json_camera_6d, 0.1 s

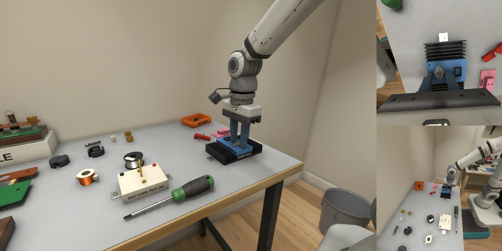R 154 48 545, 3 93 36, -46 -31 83, 32. Base. Camera 1107, -3 -94 -35
{"arm": {"position": [0.154, 0.048, 0.545], "rotation": [-0.889, 0.190, -0.418, -0.458, -0.306, 0.835], "gripper": 0.032}, "base": [0.000, 0.000, 0.000]}

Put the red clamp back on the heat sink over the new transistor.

{"arm": {"position": [0.154, 0.043, 0.543], "rotation": [-0.889, 0.190, -0.417, -0.458, -0.306, 0.835], "gripper": 0.032}, "base": [0.000, 0.000, 0.000]}
